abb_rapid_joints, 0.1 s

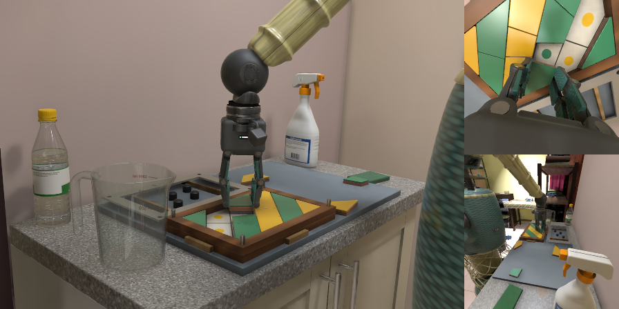R joints 148 -2 50 115 -31 -46 98, 512 165 60, -1 1 -100, 50 87 0, 43. Torso joints 477. Camera -199 655 339, 81 -54 -23, -54 -84 3
MoveAbsJ [148.0,-2.4,49.7,115.0,-31.0,-46.0,98.3], vmax, fine, tool0;
g_MoveTo 42.9;
Set_torso [477.2];

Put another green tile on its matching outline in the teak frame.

MoveAbsJ [148.0,-2.0,49.4,115.2,-31.1,-46.0,98.0], vmax, fine, tool0;
g_MoveTo 33.1;
